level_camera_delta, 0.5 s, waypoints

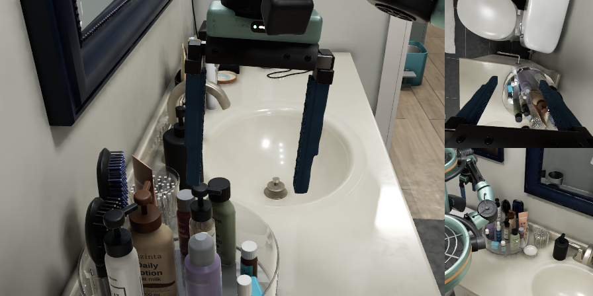R 16 225 340, -9 99 -9, -100 -9 4, 80. Camera 1351, -1 51 86, 100 3 0

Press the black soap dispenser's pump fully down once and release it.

R495505534497517505432
